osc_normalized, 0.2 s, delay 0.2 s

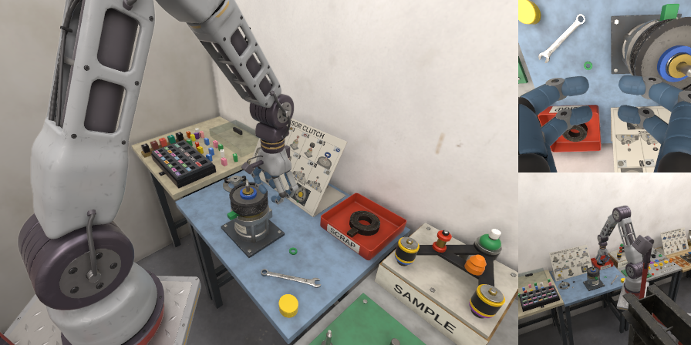R 587 -286 220, 1 1 -100, 76 66 1, 29, tips 19 -23 131, 18 22 131, -18 22 131, -18 -22 131. Base. Camera -16 -313 709, 82 9 -56, 7 -100 -6

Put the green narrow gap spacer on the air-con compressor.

[-0.037, -0.047, -0.282, 0.000, 0.000, 0.000, 0.54, 0.000, 0.000, 0.000, 0.000, 0.000, 0.000, 0.000, 0.000, 0.000, 0.000, 0.000, 0.000, 0.000, 0.000, 0.000]
